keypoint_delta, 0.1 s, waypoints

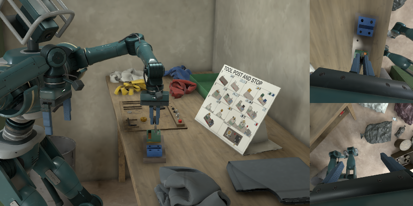R -290 460 1147, 0 100 0, -25 0 -97, 110. L 2 596 1513, 0 100 0, -100 0 5, 11. Base. Camera 1519, 0 32 95, 100 0 0

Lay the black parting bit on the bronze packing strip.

R500500500 L497530449511500495488500506 B500500500
